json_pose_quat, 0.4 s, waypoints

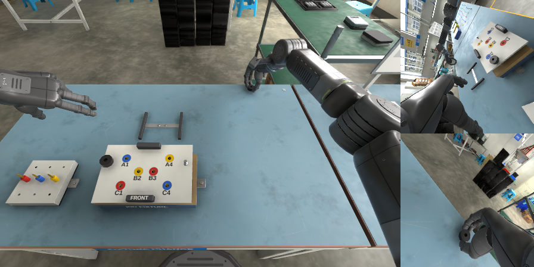R 750 -210 819, 0 0 -100, 94 34 0, 23, tips 15 26 124, 24 64 125, 6 64 125, -10 41 65, -21 40 58. L 450 326 967, 41 7 -91, -17 99 0, 96, tips 15 12 123, 23 -106 124, 6 -106 126, -10 -40 66, -22 -39 59. Base. Head 0 44. Camera 142 1 1280, 62 0 -79, 0 -100 0
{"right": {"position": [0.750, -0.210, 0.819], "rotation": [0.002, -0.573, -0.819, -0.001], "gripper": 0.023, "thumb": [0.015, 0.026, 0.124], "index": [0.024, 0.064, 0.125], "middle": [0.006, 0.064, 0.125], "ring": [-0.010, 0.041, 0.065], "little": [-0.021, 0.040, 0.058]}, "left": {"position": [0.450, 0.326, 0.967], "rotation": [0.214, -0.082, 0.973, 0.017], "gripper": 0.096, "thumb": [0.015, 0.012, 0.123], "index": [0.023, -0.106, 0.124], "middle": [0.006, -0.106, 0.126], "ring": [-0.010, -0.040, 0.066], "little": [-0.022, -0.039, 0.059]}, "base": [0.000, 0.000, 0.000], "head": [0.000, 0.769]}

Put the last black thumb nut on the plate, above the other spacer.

{"right": {"position": [0.741, -0.206, 0.840], "gripper": 0.008, "thumb": [0.016, 0.039, 0.122], "index": [0.023, 0.057, 0.123], "middle": [0.006, 0.058, 0.123], "ring": [-0.010, 0.041, 0.061], "little": [-0.020, 0.041, 0.054]}, "left": {"rotation": [0.215, -0.082, 0.973, 0.017], "index": [0.023, -0.106, 0.125], "middle": [0.007, -0.106, 0.126], "ring": [-0.010, -0.040, 0.065], "little": [-0.021, -0.039, 0.059]}}
